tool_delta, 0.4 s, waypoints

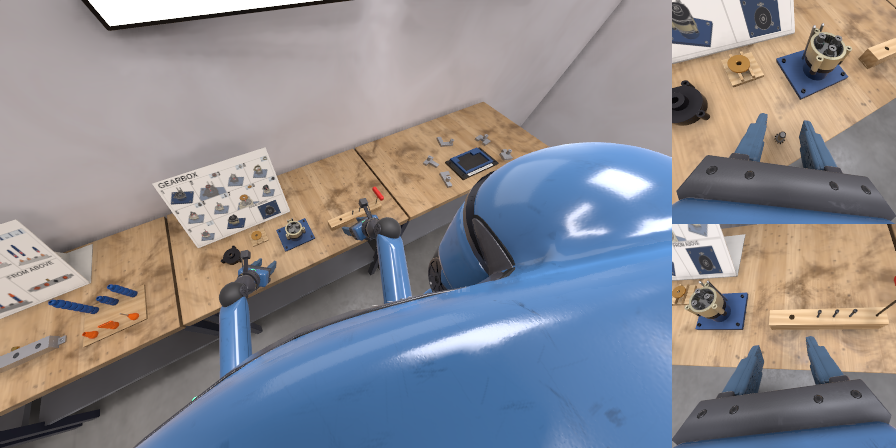R 64 745 433, -39 77 51, 80 0 61, 60. L -262 807 301, 12 72 69, 99 -1 -16, 46. Base. Camera 881, 0 86 51, 100 0 0

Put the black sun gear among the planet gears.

R500500500 L487501515500500500490 B500500500
